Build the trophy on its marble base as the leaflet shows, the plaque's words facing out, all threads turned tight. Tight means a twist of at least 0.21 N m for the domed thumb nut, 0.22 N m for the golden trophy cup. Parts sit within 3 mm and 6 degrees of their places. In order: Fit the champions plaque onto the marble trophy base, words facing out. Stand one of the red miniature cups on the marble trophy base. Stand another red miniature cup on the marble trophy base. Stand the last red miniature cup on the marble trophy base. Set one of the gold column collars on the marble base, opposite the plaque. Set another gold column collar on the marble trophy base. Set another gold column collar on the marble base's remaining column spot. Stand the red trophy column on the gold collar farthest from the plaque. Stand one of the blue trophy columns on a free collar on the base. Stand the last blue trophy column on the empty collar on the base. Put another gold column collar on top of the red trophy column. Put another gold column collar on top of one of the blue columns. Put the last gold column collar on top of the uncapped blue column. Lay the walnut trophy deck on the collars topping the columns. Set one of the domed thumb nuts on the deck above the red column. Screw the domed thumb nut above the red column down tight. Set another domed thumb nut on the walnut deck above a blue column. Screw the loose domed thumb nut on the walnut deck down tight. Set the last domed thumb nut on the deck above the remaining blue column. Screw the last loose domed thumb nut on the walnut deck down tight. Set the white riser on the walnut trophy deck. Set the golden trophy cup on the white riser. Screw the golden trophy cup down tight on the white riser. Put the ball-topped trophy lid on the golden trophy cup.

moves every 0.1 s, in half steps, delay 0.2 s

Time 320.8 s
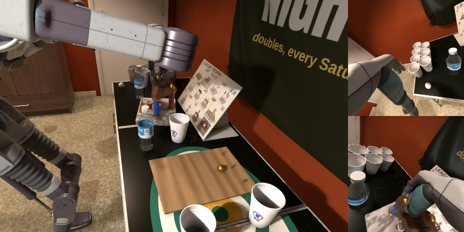C531 R479608541500600502581499559016t521540653i534576654m509577654e499539417 L392584594501600502431502427119t521514652i530370654m506370654e283589538

R499500502497612497500e437544604
R498502501496606499500e456480604
R498502501496596499500e475416597
R500500500496580499500e482404580
R500498500498548499500e486442546
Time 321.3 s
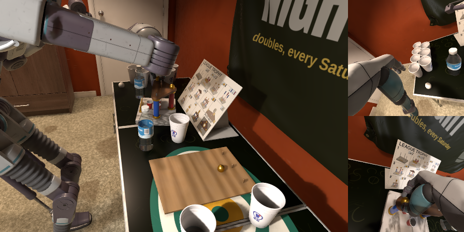C531 R479609542501600501593500464016t521539653i534576654m509576654e486548443 L392584595501600502431502427119t521514652i530370654m506370654e283589538

hold
Rt502514496i498494498m499493497
R501500498500500500500t502516496i498493498m499492497
Rt502514496i498494498m500493497
Rt502516496i499493498m500492497
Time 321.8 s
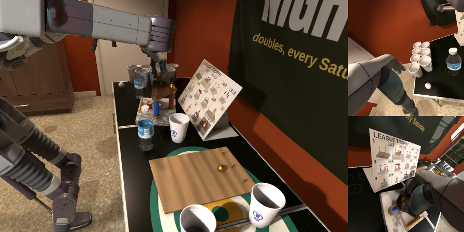C531 R479608542501600499573499432016t521539653i534576654m509576654e484535453 L392584595501600502431502427119t521514652i530370654m506370654e283588538

Rt501512497i499494499m500494498
R500500500499504502500t500503499i500498499m500498499e498496506
R500500500499506502500t500499500i500501500m499500500e498492508
R500502500500502500500m500501500
R498500499500486500500t500499500i500501500m500501500e507500492
